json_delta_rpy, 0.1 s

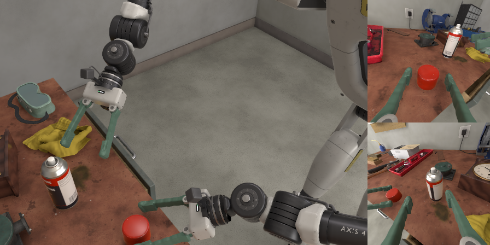R 685 -418 998, 75 43 -50, 50 -87 0, 93. L 679 -188 917, 71 -60 -37, -64 -77 0, 93. Camera 894 215 1657, -47 -56 -68, -77 64 0

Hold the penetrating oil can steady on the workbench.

{"right": {"position": {"x": 2.0, "y": -5.2, "z": 0.0}}, "left": {"position": {"x": 4.4, "y": -4.3, "z": -2.0}, "grip": 0.47}}
